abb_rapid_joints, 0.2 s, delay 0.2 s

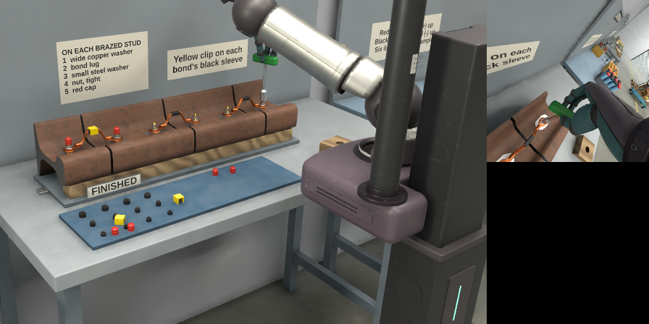R joints -24 66 -76 64 38 60 43, 684 -182 1047, -1 0 -100, 30 -95 0, 14, tips 15 33 124, 24 62 125, 5 62 125, -10 43 56, -22 42 51. Torso joints 707. Base. Camera -711 1003 1539, 71 -57 -41, -61 -79 4
MoveAbsJ [-23.8,66.1,-75.8,63.8,38.3,59.8,42.8], vmax, fine, tool0;
g_MoveTo 14.0;
Set_thumb [15.1,33.1,123.7];
Set_index [23.6,62.0,125.1];
Set_middle [4.9,62.2,124.5];
Set_ring [-9.8,42.7,56.2];
Set_little [-21.9,41.6,50.6];
Set_torso [706.8];
Set_base [0.0,0.0,0.0];

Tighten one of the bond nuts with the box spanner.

MoveAbsJ [-10.3,45.5,-45.8,76.2,48.5,36.8,-26.0], vmax, fine, tool0;
g_MoveTo 0.0;
Set_thumb [19.0,61.1,111.7];
Set_index [21.5,46.4,119.2];
Set_middle [4.9,49.2,118.5];
Set_ring [-9.9,42.9,56.1];
Set_little [-21.3,41.0,51.0];
Set_torso [705.8];
Set_base [-0.2,-0.1,0.0];
